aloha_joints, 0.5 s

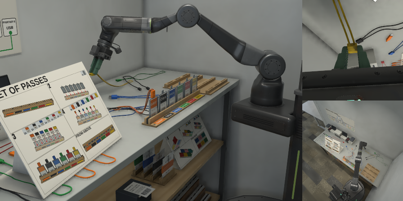R joints -41 67 21 23 73 128, 656 554 1032, 0 50 -87, -100 0 0, 20. Torso joints 493. Base. Camera -723 1481 1413, 69 -65 -31, -69 -73 0
[-0.720, 1.163, 0.372, 0.404, 1.267, 2.236, 0.18, 0.493, 0.000, 0.000, 0.000]

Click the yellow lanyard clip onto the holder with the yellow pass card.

[-0.703, 1.005, 0.576, 0.488, 1.086, 1.977, 0.00, 0.493, 0.000, 0.000, 0.000]
